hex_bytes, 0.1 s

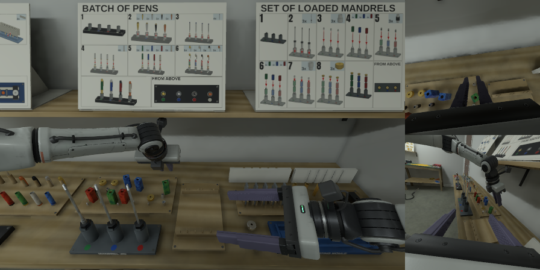R 60 367 259, -89 34 30, 31 0 95, 100. L -136 452 515, -1 84 54, 100 1 1, 23. Base. Head 4 31. Camera 1367, 0 52 86, 100 0 0

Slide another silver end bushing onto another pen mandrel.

80080080080080080038A7FC80880D800800800D29800800800800800
